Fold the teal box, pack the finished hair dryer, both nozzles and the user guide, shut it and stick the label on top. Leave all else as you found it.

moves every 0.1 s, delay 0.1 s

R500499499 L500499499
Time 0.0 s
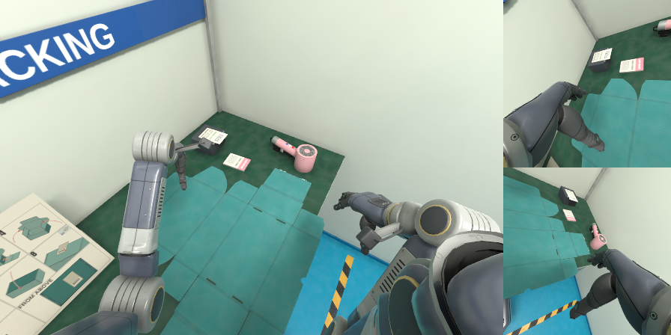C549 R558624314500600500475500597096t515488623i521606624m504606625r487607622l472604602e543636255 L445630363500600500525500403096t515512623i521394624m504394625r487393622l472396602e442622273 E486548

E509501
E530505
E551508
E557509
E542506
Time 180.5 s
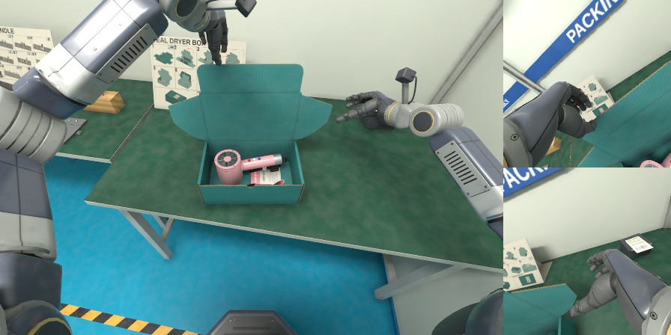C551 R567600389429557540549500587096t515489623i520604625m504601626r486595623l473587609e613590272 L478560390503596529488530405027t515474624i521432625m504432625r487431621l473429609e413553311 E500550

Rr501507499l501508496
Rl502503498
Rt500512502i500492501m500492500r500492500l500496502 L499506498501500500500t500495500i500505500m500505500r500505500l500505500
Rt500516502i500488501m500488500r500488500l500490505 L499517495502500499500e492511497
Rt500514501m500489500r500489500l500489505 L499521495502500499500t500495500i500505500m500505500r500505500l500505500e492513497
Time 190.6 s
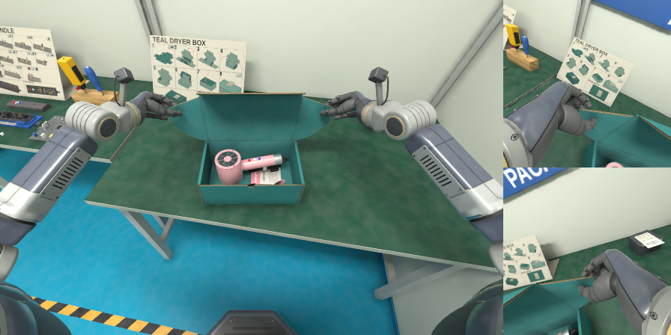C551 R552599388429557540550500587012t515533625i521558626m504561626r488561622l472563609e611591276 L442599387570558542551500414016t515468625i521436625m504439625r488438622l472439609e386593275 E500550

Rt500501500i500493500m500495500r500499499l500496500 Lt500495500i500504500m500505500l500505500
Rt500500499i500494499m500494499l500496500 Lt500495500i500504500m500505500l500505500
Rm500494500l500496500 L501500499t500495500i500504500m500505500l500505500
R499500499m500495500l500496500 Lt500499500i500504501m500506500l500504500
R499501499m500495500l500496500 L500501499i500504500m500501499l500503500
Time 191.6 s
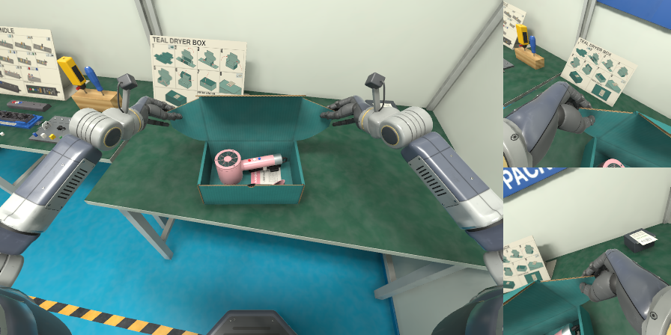C551 R551600381435557549560500580000t515537623i521550624m504555625r487561622l472550609e609597272 L444600380564558551562500421002t515462624i521448625m504443626r488436622l472448609e388599271 E500550

R484504471500515500500m501493497r500495498 L517503472500486500500t502483493i500506496m501507497r500503499e515521496
R477504472500515500500i499491497r500497499 L522503472500485500500t502486495i500508496m500508497r500504499e520522503
R471504475499516500500i499490496 L528503475500484500500t502489497r500501500e525520513
R467505480499516500500m500496498 L531503480500484499500i499510496r500501500e529514523
R467504487500515500500 L532502487500485499500t501488495m500504498e529508530
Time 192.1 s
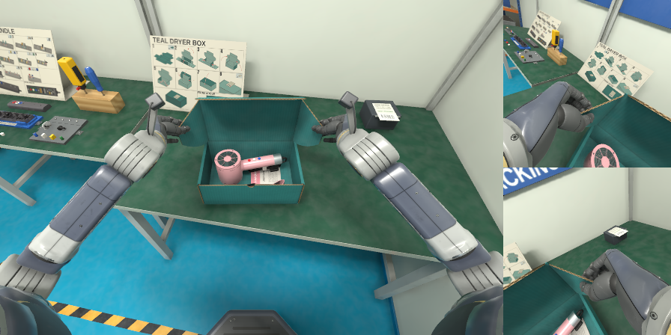C551 R541602370450558565579500561000t516538623i520551625m505551623r487558620l473549609e598609276 L454602369548557566581500441000t516460624i522446625m504447624r488439621l473448609e399610274 E500550

R469503493500514500500t499513495i500490496m499500500 L531502493500487500500e529502533
R470503498500511500500 L529501498500490500500i499508497m500501499e528498532
R472502501500507500500t497513496m500500501 L527501500499493500500e525495528
R480502501 L520501500499497500500t497487495
R488502501499498501500t494512496m501498500 Lt496489496i500513496
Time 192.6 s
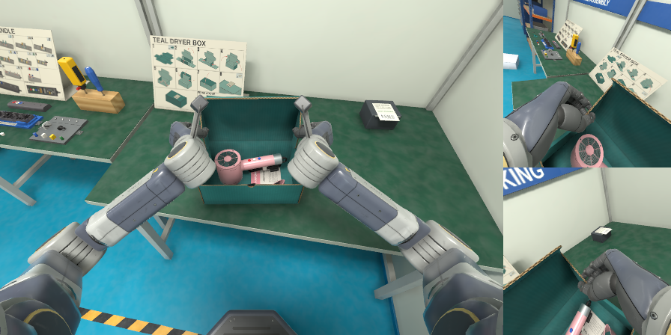C551 R530602368466557574591499543003t520536624i521556627m504552624r487558620l473549609e585609289 L465602368533557575591500460002t519459623i520440626m503445625r488440621l473448609e411610288 E500550

R492502500
hold
hold
R488504498t492513495m500497497 L501504496t494490496
R485507495 L497507490500503500500
R486512489500495500500 L498512485
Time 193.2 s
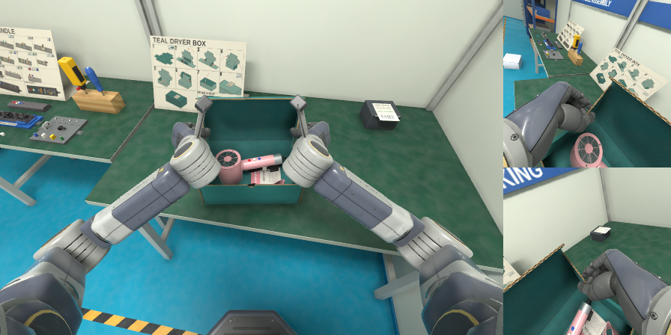C551 R528603368465557574591500542003t519537624i522558627m504552624r487558620l473549609e583609290 L464603366533557575591500460002t518459623i521440627m503445625r488440621l473448609e410611286 E500550

R491516484t493511496m500497499 L501516483
R496519483 L501520483e495511479
R499520484 L499521484e493510478
R501521487 L497522487499503500500e492509475
R502520489499495501500 L496521489498504500500i498514495m501501500
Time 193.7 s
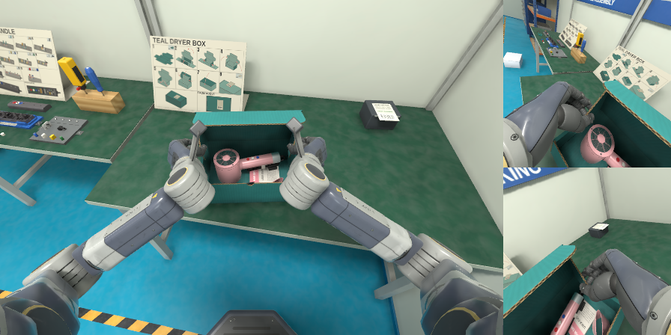C551 R528611360464557574590499544004t513535624i522558627m504550624r487558620l473549609e586616280 L462611358534556575591501459001t515460623i522442626m504447624r488440621l473448609e408617274 E500550

R501518491499495501500t500513496i498483494m500501500e511505480 L497519491498504500500
R500515493499496500500e508502486 L499516493t499489496i498515494
R498509496 L500510496499503500500
R497503499499497500500
hold
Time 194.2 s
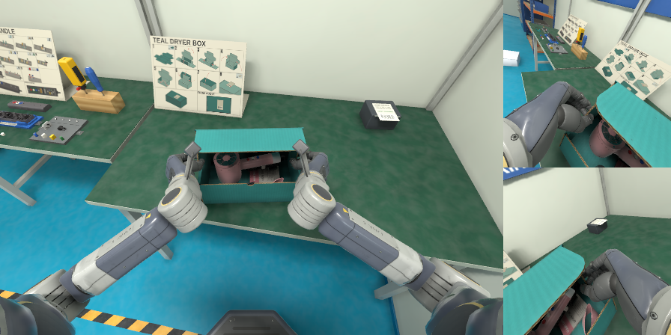C551 R530618356461557573588500547004t513534624i522556627m504551623r487558620l473549609e589618272 L460618354536557574590500456001t514461623i520444626m504446625r488440621l473448609e405619266 E500550

Rt502514496i498484494m500499500
Lt500491497i500511496
Lt500497499i500504499m500501500
Lt500501500i500499500m500499500r500499500l500499500
Lt500502500i499498500m500497500r500497500l500497500
Rt502515495i496483493 Lt499503500i499497500m500496500r500496500l500496500
Lt499504500i500496500m500495500r500495500l500495500
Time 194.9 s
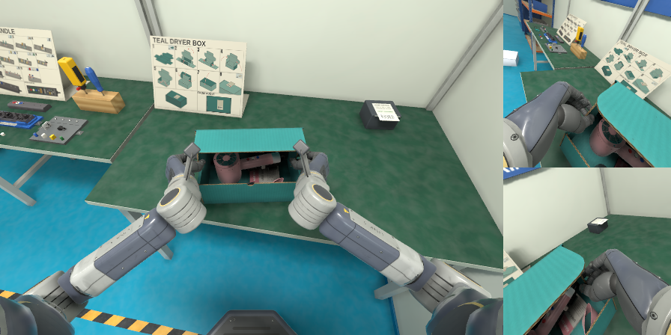C551 R530618356461557573588500547004t514534625i523556627m504550623r487558620l473549609e589618272 L461618354537557573589500455006t514463624i520440626m504444625r488437621l473445609e405619266 E500550

Lt500512500i500488499m500487500r500489500l499484500
R497501499 Lt501520501i501483499m500482501r500486501l499478500
Lt501526501i501474499m500479501r500480501l500475501
Lt501524500i501478500m500480501r500478500l498476499
Li500486500m500483500r500485500l501485498
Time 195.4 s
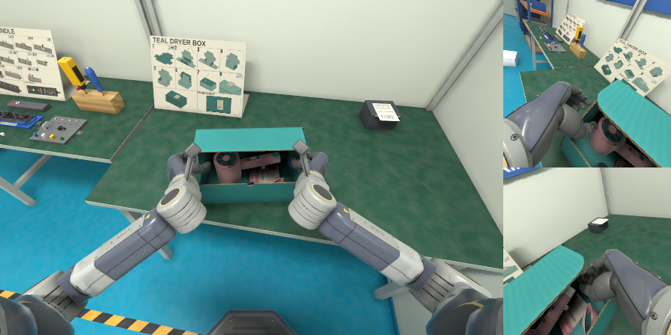C551 R529618356461557572588500548002t514536624i519555627m504550623r487558620l473549609e589618272 L461618354537557573589500454058t515490625i521413625m504420626r488415622l471415610e405619266 E500550

Rt501512496 Li500495500r500494500
Ll501497499
hold
Ll500499500
hold
L498498498
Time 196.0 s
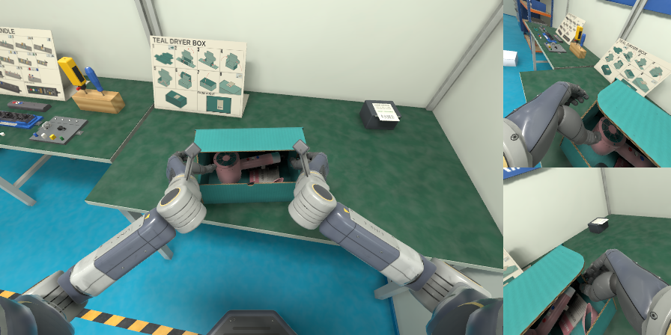C551 R529618356461557572588500548002t515536624i519555626m504550623r487558620l473549609e589618272 L461618354537557573589500454074t515498624i521409625m504409626r488408622l472407608e405619266 E500550

L492492489
L483486481499500501500
Rt500512496i501483493 L473482481497504503500e476488482
L466482485495508506500e466478479
L464484491494511509500e463471479
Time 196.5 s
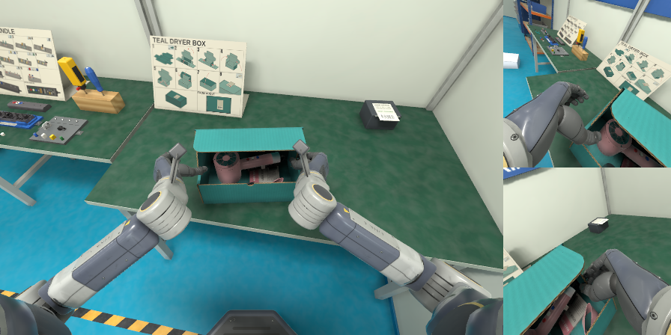C551 R529618356461557572588500548002t515535624i521555627m504550623r487558620l473549609e589618272 L450611347539562568586502449074t515498624i521409625m504409626r488408622l472407608e395614258 E500550

L466485496492513510500e465466483
L475483500492513510500e470464495
L486480503492513510500e476463508
Rt497512496 L496479506492513510500e482462521
L503477508492513510500e487461529
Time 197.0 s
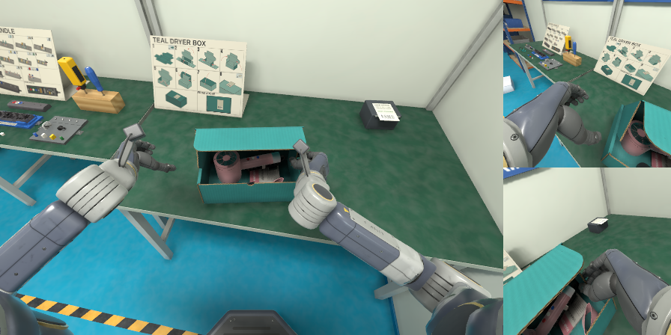C551 R530618356461557572588500547002t516535624i522555627m504550623r487558620l473549609e589618273 L439602347539579548570508429074t515498624i521409625m504409626r488408622l472407608e380594258 E500550

L507476509492513510500e491461531
L508476510492513510500
L508477510492513510500
L510477509492514510500
L515480508492513510500
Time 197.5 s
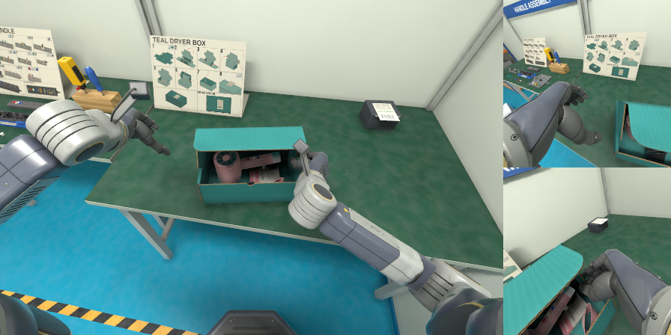C551 R530618356461557572588500547003t516535624i522555626m504550623r487558620l473549609e589618273 L443589351531592525547507412074t515498624i521409625m504409626r488408622l472407608e378573274 E500550

L521484508492513510500
L528489508492513510500e517470534
L534493507492513510500e523471536
L540496506492513510500e530477538
L544498506493513510500e536479538
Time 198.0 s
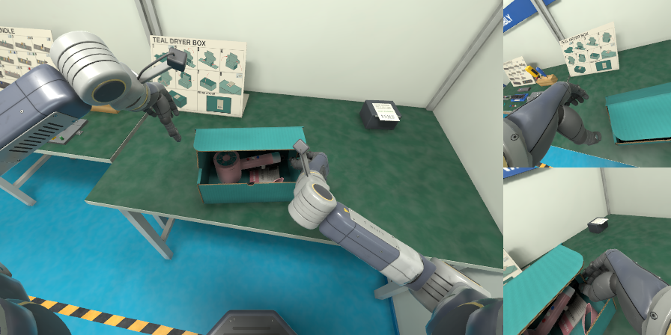C551 R530618356461557572588500547003t516535624i522555626m504550623r487558620l473549609e589618272 L459585355516599503523499403074t515498624i521409625m504409626r488408622l472407608e389558294 E500550

L546500506493513510500e540482536
L543503506493512509500e541485531
L532516504494509507500
L519530502498506504500
L507534502506503502500
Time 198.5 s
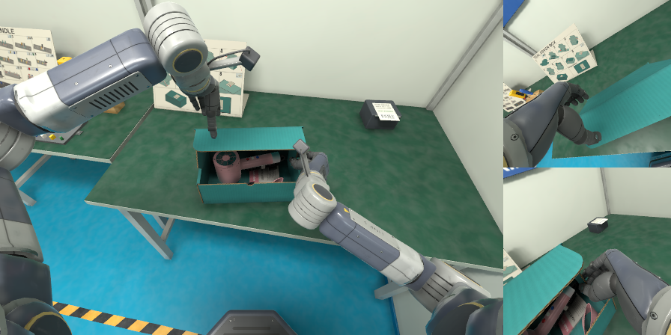C551 R529618356461557572588500547002t516535624i522555626m504550623r487558620l473549609e588618272 L478591358500600490504490401074t515498624i521409625m504409626r488408622l472407608e406554308 E500550

L500530501512500501500
L498522502512500500500
L499517505508500500500e495509498
L499515508502500500500e500506500
L499515510496500499500e503505502
